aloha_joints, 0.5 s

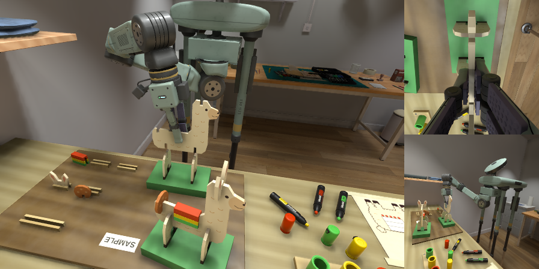R joints 67 110 -69 109 -55 94 137, 636 -1 972, -1 20 -98, -100 -6 0, 5. Torso joints 569. Base. Camera 1071 147 1251, -84 -17 -51, -22 97 5
[1.167, 1.919, -1.201, 1.909, -0.965, 1.633, 2.385, 0.04, 0.569, 0.000, 0.000, 0.000]

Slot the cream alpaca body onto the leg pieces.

[1.179, 1.886, -1.247, 1.959, -1.014, 1.581, 2.388, 0.00, 0.569, 0.000, 0.000, 0.000]
